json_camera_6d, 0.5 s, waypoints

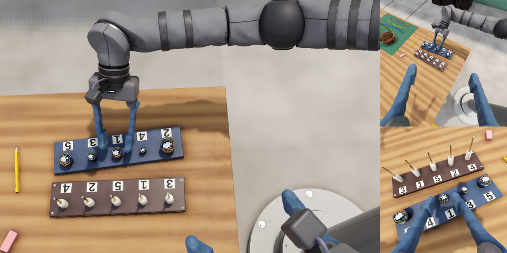R -170 37 907, -7 87 49, -99 -11 6, 42. L 68 124 490, -38 -22 90, 89 -35 29, 124. Camera 912, -1 -37 -93
{"right": {"position": [-0.170, 0.037, 0.907], "rotation": [-0.110, 0.483, -0.868, -0.991, -0.115, 0.062], "gripper": 0.042}, "left": {"position": [0.068, 0.124, 0.490], "rotation": [-0.248, -0.910, -0.331, 0.892, -0.348, 0.289], "gripper": 0.124}}

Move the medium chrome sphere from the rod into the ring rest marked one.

{"right": {"position": [-0.166, -0.045, 0.844], "rotation": [-0.103, 0.485, -0.869, -0.993, -0.104, 0.059], "gripper": 0.042}, "left": {"position": [0.068, 0.124, 0.490], "rotation": [-0.249, -0.911, -0.330, 0.891, -0.348, 0.290], "gripper": 0.124}}
